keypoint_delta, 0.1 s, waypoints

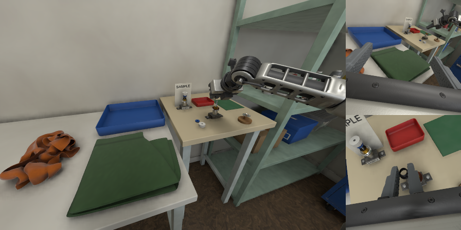R 193 185 509, -7 64 77, 100 0 9, 17. L -330 117 50, 48 7 88, 88 -2 -48, 110. Base. Camera 300, 0 49 87, 100 0 0

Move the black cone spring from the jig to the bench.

R464510493495500497462500499 L499500499 B500500500
